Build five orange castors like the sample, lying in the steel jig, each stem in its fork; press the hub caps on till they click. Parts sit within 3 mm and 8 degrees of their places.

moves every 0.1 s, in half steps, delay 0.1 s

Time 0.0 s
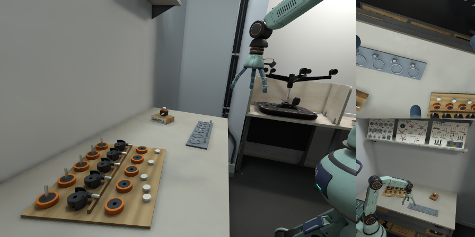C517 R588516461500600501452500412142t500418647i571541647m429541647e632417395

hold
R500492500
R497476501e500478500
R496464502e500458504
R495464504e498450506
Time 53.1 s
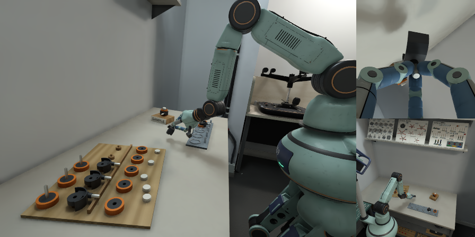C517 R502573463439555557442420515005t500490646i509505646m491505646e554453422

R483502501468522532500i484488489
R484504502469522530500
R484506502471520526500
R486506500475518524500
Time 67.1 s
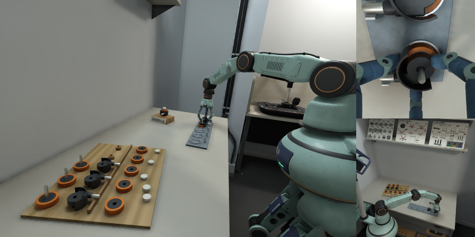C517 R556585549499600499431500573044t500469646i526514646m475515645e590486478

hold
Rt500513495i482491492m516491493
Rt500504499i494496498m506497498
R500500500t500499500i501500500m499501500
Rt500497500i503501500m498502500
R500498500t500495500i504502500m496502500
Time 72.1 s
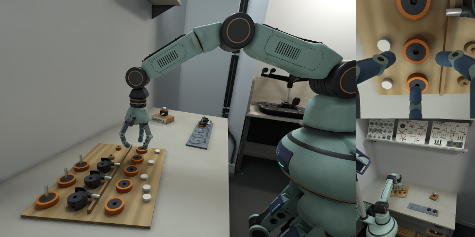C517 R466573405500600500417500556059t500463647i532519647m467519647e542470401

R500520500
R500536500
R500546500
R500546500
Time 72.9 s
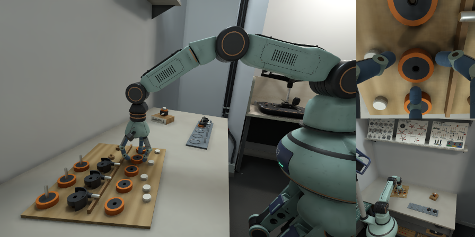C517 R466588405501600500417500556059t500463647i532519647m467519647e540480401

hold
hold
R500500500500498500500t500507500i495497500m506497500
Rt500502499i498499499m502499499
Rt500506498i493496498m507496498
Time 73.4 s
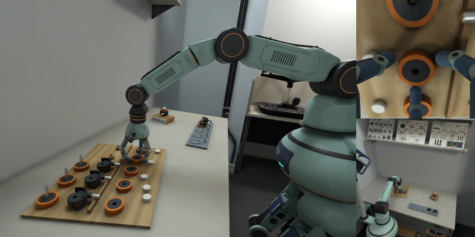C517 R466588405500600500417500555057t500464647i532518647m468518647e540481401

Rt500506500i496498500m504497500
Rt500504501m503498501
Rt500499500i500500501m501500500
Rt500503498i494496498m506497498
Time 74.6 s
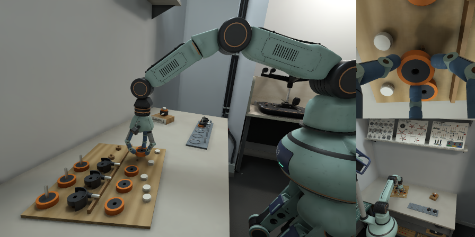C517 R472581414500600500419500558045t500470646i526515646m474515646e544468407

R563486591500522500500
R565488592501524498500
R561490590501524498500
R562490592501524498500
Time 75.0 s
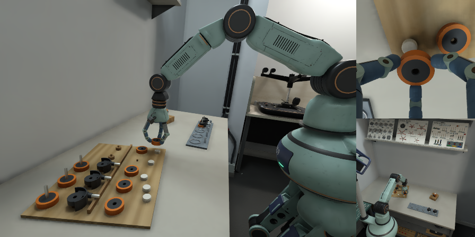C517 R486578434500600500430500571045t500470646i526515646m474515646e550458418

R562490592500524500500
R562490592500524500500
R562488592501524498500
R563488591499524497500
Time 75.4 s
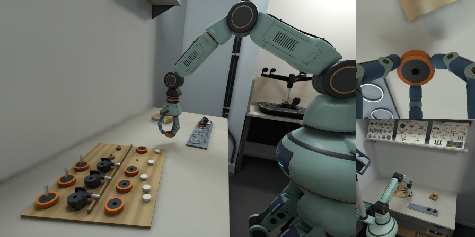C517 R500576455499600500444500583045t500470646i526515646m474515646e557453429

R562490592501524498500
R562490592501522498500
R563490591500522500500
R561490590500524500500
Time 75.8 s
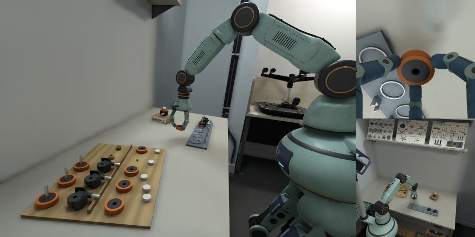C517 R514573475500600500460500592045t500470646i526515646m474515646e565450440

R560490591501524498500
R562490592501524498500
R562490592500524500500
R563490593500524500500
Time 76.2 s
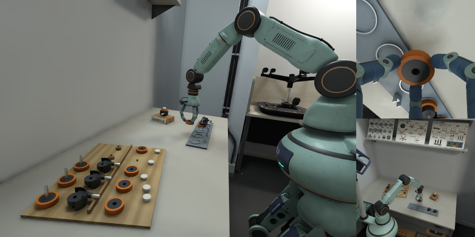C517 R527571495500600499477501597045t500470646i526515646m474515646e573451451

R563492593503524499500
R561492590501522498500
R558494587501518498500
R553498580500514500500
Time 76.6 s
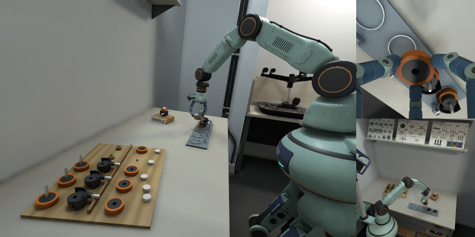C517 R541569516500600499495501600045t500470646i526515646m474515646e581455461

R539502558502508501500
R522506533
R510504514
R502502504501500498500
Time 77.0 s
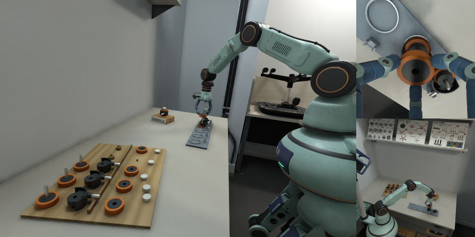C517 R549570527500600500500500600045t500470646i526515646m474515646e584458465

R500500500
hold
hold
R498510499
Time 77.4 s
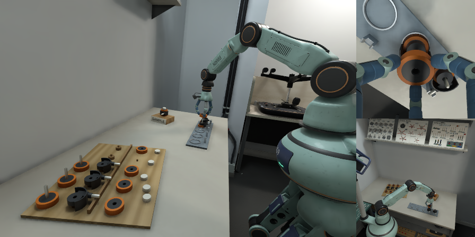C517 R549570527500600500500500600045t500470646i526515646m474515646e584458465

R498520499498500499500
R498524499
R500524500
R500528500
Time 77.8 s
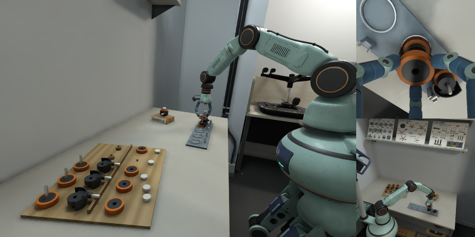C517 R548575527501600499500501600045t500470646i526515646m474515646e583461466

R500528500
R500524500
R500518500i487495496
R500510500
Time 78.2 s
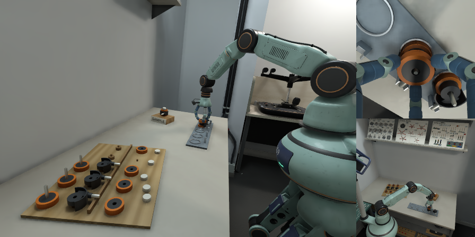C517 R548580527501600499500501600045t500470646i526515646m474515646e583465467

hold
hold
Rt500505499i492496498m507496498
R500500500t500501500i499499500m501499500
Rt500498500i501501500m498501500
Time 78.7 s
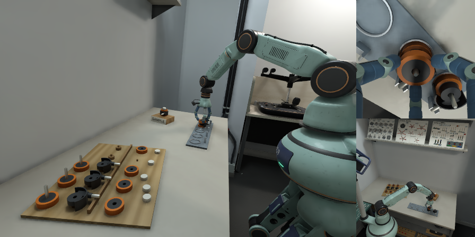C517 R548580527501600500500500600045t500470646i526516646m474515646e582465467

R500500500t500496500i503502500m497502500
R500494500t500496500i503502500m497502500
R500486500
R500474500t500498500i502501500m498501500
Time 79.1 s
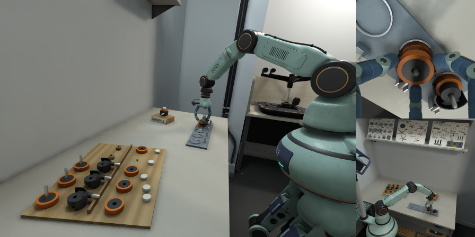C517 R548580527501600499500501600052t500466646i529517646m471517646e583465467

R498464499t500498500i502501500m498501500
R498466496t500498500i502501500
R494470491
R473478468
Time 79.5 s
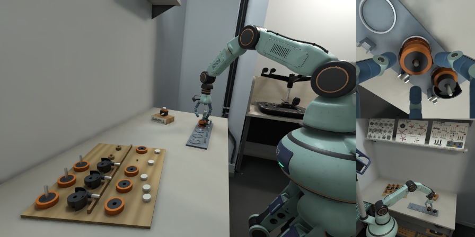C517 R548572526501600500500500600057t500463646i532518646m469518646e583459465

R451484442
R441492426
R437498421
R433502419
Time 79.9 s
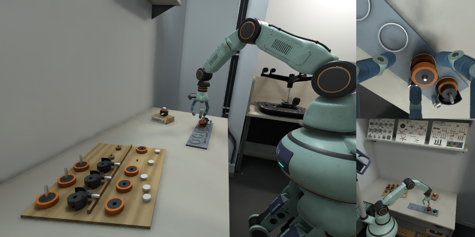C517 R537570513501600500500500600058t500463646i532519646m468518646e577454457

R434502417
R433504416
R433504416
R434504417
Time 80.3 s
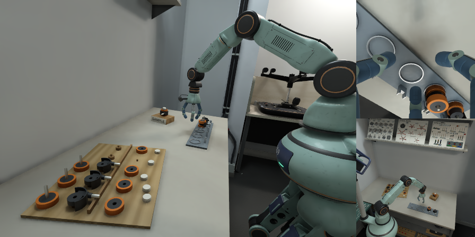C517 R522570495501600500500500600058t500463646i532519646m468518646e569452447

R435504420500502500500
R433504419
R433504416
R434504417499500502500
